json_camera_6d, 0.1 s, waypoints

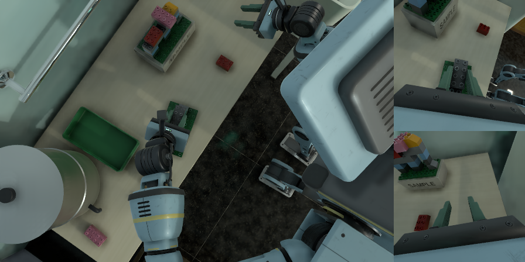R 138 -351 968, -74 -27 62, 40 -91 8, 41. L -58 -41 938, 22 -54 81, 94 33 -4, 31. Base. Camera 1014, -1 -9 -100
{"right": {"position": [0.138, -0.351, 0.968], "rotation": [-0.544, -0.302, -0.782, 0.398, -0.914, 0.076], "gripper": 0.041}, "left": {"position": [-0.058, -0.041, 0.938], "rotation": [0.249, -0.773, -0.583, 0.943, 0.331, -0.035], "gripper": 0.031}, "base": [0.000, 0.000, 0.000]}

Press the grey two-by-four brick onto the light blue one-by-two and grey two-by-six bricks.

{"right": {"position": [0.137, -0.352, 0.969], "rotation": [-0.545, -0.305, -0.781, 0.398, -0.914, 0.079], "gripper": 0.041}, "left": {"position": [-0.058, -0.039, 0.950], "rotation": [0.251, -0.790, -0.559, 0.944, 0.329, -0.040], "gripper": 0.000}, "base": [0.000, 0.000, 0.000]}
